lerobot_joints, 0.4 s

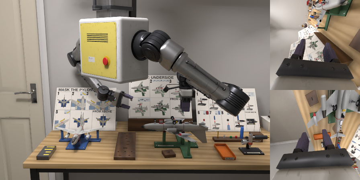R joints 35 49 -60 137 -124 104 119, 312 -197 264, -1 0 -100, 70 71 -1, 42. L joints 53 69 -125 130 -84 -36 -146, 279 190 225, 58 -76 -29, -17 24 -96, 55. Torso joints 692. Base. Camera -791 -967 643, 68 70 -21, 72 -69 0
{"right_j1.pos": 34.5, "right_j2.pos": 48.9, "right_j3.pos": -59.6, "right_j4.pos": 137.4, "right_j5.pos": -124.1, "right_j6.pos": 103.7, "right_j7.pos": 119.5, "right_grip.pos": 45, "left_j1.pos": 53.5, "left_j2.pos": 68.9, "left_j3.pos": -124.7, "left_j4.pos": 130.3, "left_j5.pos": -83.7, "left_j6.pos": -36.3, "left_j7.pos": -146.3, "left_grip.pos": 58, "t1.pos": 692.2, "forward.pos": 0.0, "left.pos": 0.0, "turn_left.pos": 0.0}

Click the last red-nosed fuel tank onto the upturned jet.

{"done": true}
